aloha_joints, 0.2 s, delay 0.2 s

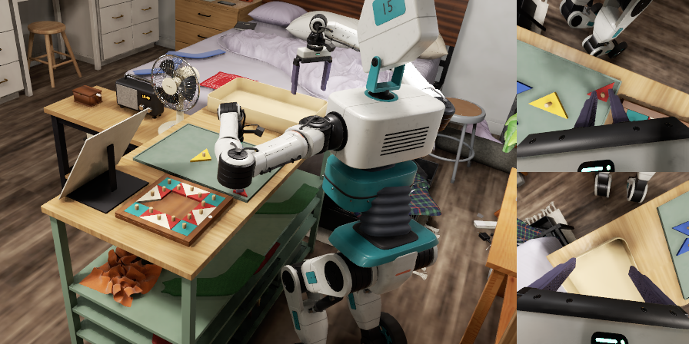R joints 107 11 -87 60 -79 104 -129, 544 -70 961, 0 0 -100, 0 100 0, 128. L joints 88 113 -85 138 -77 91 -89, 210 383 814, -7 -16 -98, -91 42 0, 27. Torso joints 230. Base. Camera -965 1003 1687, 74 -43 -52, -46 -89 8
[1.528, 1.967, -1.478, 2.408, -1.344, 1.590, -1.560, 0.21, 1.866, 0.196, -1.515, 1.046, -1.372, 1.811, -2.259, 1.00, 0.230, 0.000, 0.000, 0.000]

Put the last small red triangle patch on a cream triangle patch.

[1.523, 1.966, -1.486, 2.407, -1.352, 1.580, -1.562, 0.00, 1.866, 0.196, -1.515, 1.046, -1.372, 1.811, -2.259, 1.00, 0.230, 0.000, 0.000, 0.000]
